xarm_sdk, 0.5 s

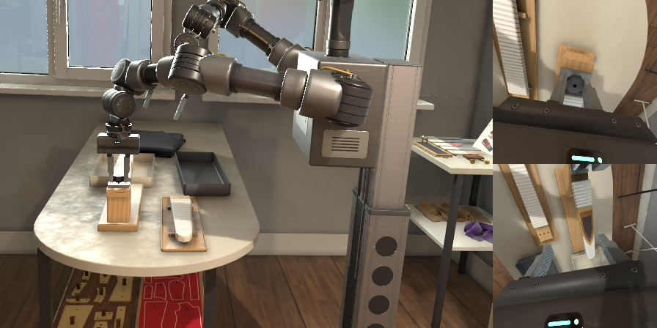R 537 -139 310, 33 9 -94, 93 11 34, 86. L 636 36 147, 0 0 -100, 100 7 0, 29. Base. Camera 384 1603 614, -6 -97 -25, -100 5 6
right.set_servo_cartesian([537.1, -138.6, 310.3, 160.2, -2.8, 97.6])
right.set_gripper_position(665)
left.set_servo_cartesian([635.6, 36.5, 146.7, 180.0, 0.2, 93.8])
left.set_gripper_position(222)
base.move(0.0, 0.0, 0.0)

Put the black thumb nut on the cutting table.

right.set_servo_cartesian([537.2, -138.5, 310.0, 160.1, -2.8, 97.6])
left.set_servo_cartesian([636.2, 37.1, 146.6, 179.9, 0.2, 160.2])
left.set_gripper_position(151)
base.move(-0.2, 0.0, 0.0)
